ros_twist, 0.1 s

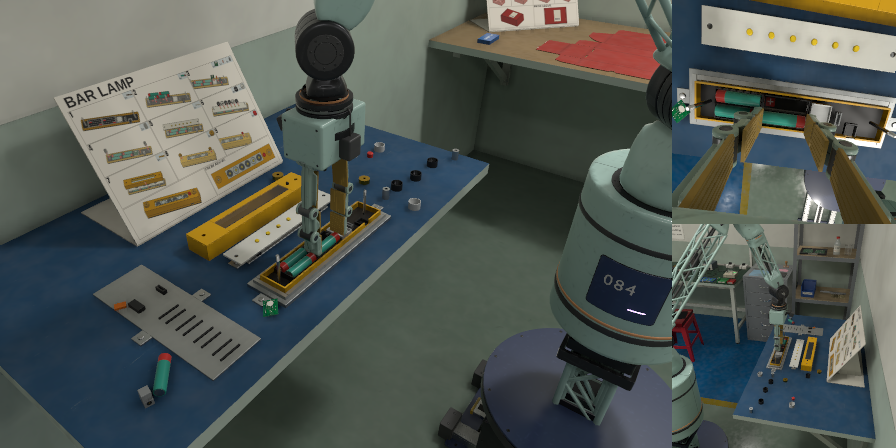R 439 -479 836, 0 0 -100, -100 0 0, 64. Base. Camera 1061 3 1408, -66 -49 -58, -60 80 0

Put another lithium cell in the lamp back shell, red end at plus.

twist: {linear: {x: 0.000, y: 0.000, z: 0.000}, angular: {x: 0.00, y: 0.00, z: 0.00}}
gripper: {position: 0.078}
cmd_vel: {linear: {x: 0.000, y: 0.000}, angular: {z: 0.00}}
